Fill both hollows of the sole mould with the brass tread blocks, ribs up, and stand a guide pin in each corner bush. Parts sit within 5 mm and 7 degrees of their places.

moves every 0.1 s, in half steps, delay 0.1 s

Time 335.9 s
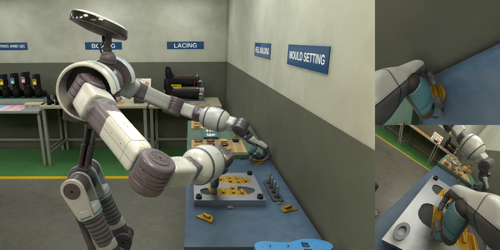C515 R530671591499600504502496600017t525532633i526583635m509555579e472596472 L608679697501600500401501486019t524470633i526415635m508446593e478600740

Lt501488496i502512496m500501496
Lt501484495i502515494m500501496
Lm500500496
Lt502484495i503516494m500500496
Lm500500496
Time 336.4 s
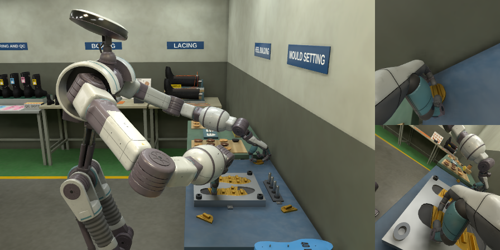C515 R530671591499600504502496600017t525532633i526583635m509555579e472596472 L608679697501600500401501486016t524467633i526416635m508446588e478600740

Li503517493m500500496
Lt501484494m500500496
R500502500t502515495i502485493
R500500500t501507498i501493497 L499496498m500500497
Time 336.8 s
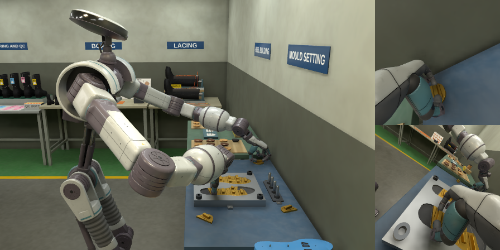C515 R530671591499600504502496600017t525532633i526583635m509555579e472596472 L608679697501600500401501486015t524467633i526416635m508446583e478600740

Rt500499500i500499500 L499488496
R500498500i500501500 L490464484501506502500m500499498
Rt500499500 L477436470501514502500
Rt500499500i500500499 L455428444502526499500m500498498e485466535
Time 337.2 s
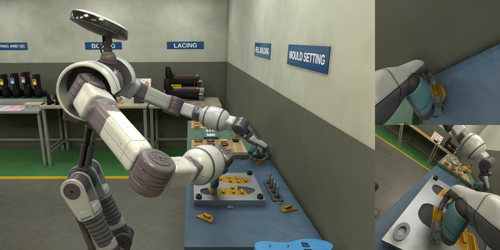C515 R530671592499600504502496600019t525531634i526584636m509555579e472596471 L606675694500600500401500489015t524467633i526416635m509446580e476598742

Rt500498500i500501500 L435438419502538499500
R498492501t500494500i500506499m500499502 L422460405503544501500
R500484500t499493500i499507499m500499507 L420482399503546501500
R508476497500502500500t499497500i499505500m500498509 L417498398503546501500
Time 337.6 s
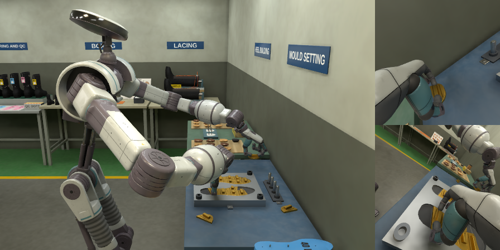C515 R530670592499600504502496600025t525527634i526588635m509555580e472595471 L592663678501600502401501516016t524467633i526416635m508444578e472594748

R515470495500506500500i499501500m500499509e504480494 L417500398503548501500e496494506
R541474483500514500500t500502499m500500507e507480495 L419498397503548501500e501492502
R573488472500526500500e506486500 L419496397503548501500e505496496
R600502460498538501500t500501500m500501503e510496505 L415504397503546501500e508504493
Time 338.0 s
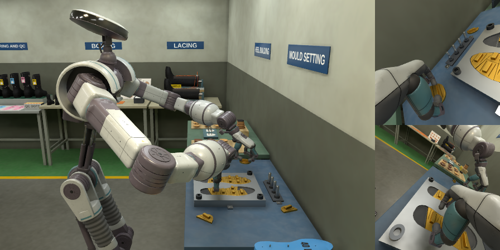C515 R536665589500600504510496599026t524526633i525591635m509554591e473592470 L575663656503600505413501549016t524467633i526416635m508444578e472593749

R619500453497544499500e515494507 L418500395502546499500e513504489
R627500451497546499500e519494512 L418500395502548499500
R629500450497548499500e524496519 L419498397502548499500
R631500449497548499500e528496524 L417498398502546499500
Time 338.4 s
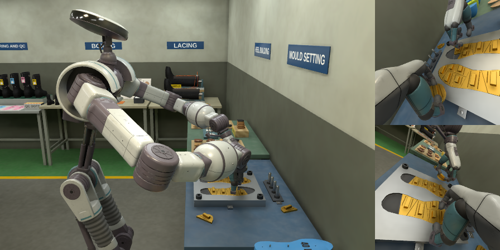C515 R561665580500600503541497591026t524526633i525591635m509554593e477591473 L558664635506600506434500575016t524467633i526416635m508444578e475594746

R631500449497548499500e532496529 L417498398500546500500
R630502448497548497500e535498534 L416500396499548498500
R629504450497548497500e538500542 L417500398501548497500
R619518453497544499500e540506547 L417500398501546497500
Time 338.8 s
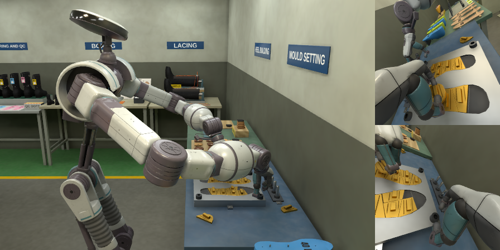C515 R589665569500600502569499572026t524526633i525591635m509554593e485590481 L540663613510599504463500593016t524467633i526416635m508444578e481597738

R606534458497540499500 L419496397499546498500
R574544470495528498500 L428502411500540500500
R543532485497516497500 L442500427500534500500
R519516493499508496500 L462504454500522500500
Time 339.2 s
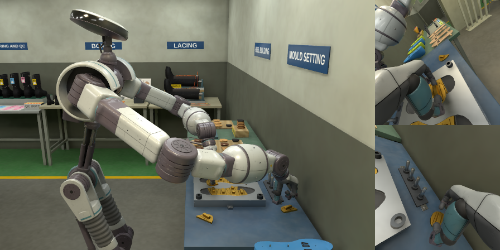C515 R607671562499600501584501554026t524526633i525591635m509554593e491593489 L526664595513599502490500599016t524467633i526416635m508444578e488599730

L479512478498510501500
L491512493498504501500
hold
hold
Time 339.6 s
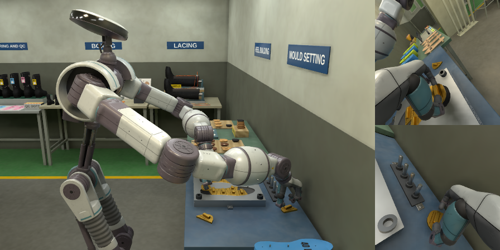C515 R609673561500600501586500551026t524526633i525591635m509554593e491594491 L520666589514599500501500600016t524467633i526416635m508444578e490601725

hold
hold
R500500500
hold
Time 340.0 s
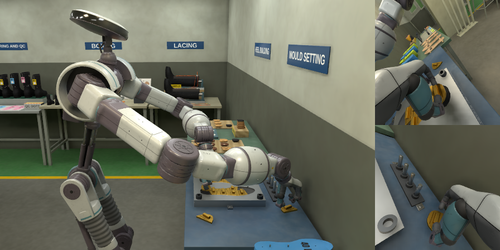C515 R609673561500600501586500551026t524526633i525591635m509554593e491594491 L520666589513599500501500600016t524467633i526416635m508444578e490601725

L501502502
L501508502497502499500
L501512502
L499512503
L500510500
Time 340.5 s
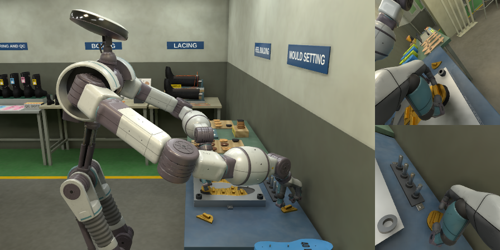C515 R609673561500600501586500551026t524526633i525591635m509554593e491594491 L521668589514599499502501600016t524467633i526416635m508444578e489602725

L500510500
L500508500
L500508500
L500506500
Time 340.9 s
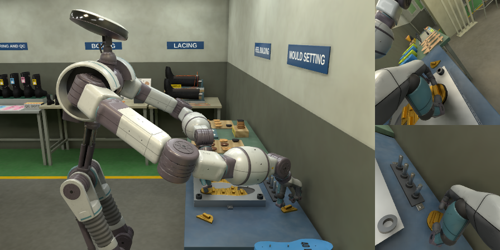C515 R610673561500600501586500551026t524526633i525591635m509554593e491594491 L520670589514599499502501600016t524467633i526416635m508444578e489603725

L496502499
L493500498
hold
L496498499501502502500
